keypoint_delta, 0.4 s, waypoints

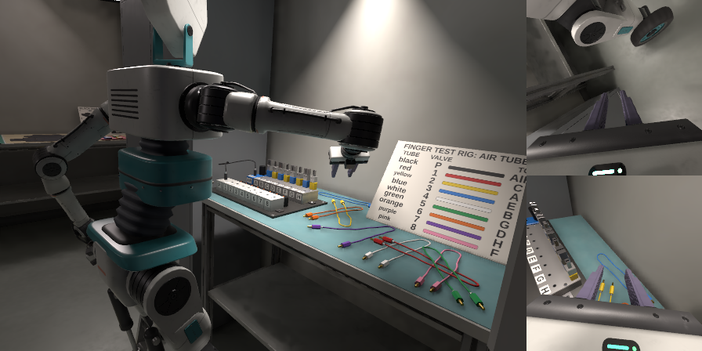R 314 233 1169, 9 62 78, 100 -9 -4, 50. L -519 694 1152, 48 85 21, -80 52 -29, 30. Base. Camera 1207, 1 21 98, 100 -5 0

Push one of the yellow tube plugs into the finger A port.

R516557500501483512501496502 L500500500 B500500500
